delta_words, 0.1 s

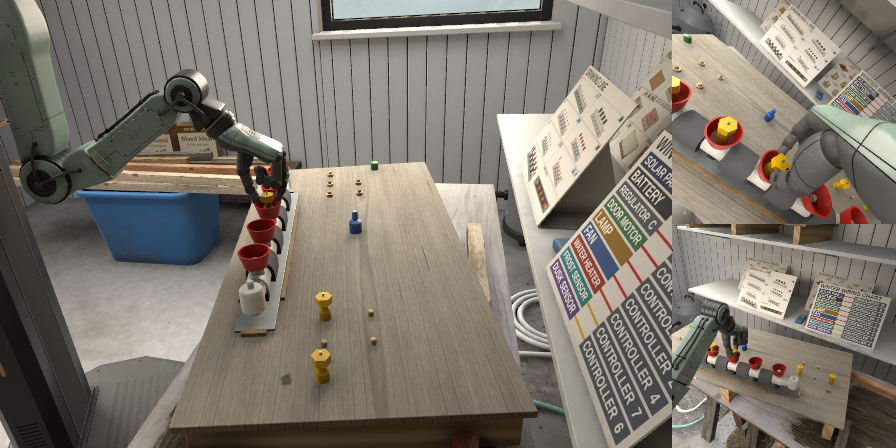R -172 414 1004, 0 100 0, 100 0 2, 16, tips 18 31 149, 24 78 151, 8 54 84, -14 50 74. Base. Camera 1264, -3 44 90, 100 7 0

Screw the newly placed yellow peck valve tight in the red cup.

R right 0 close 8t484507500i514494500m500500499r500500499 B500500500
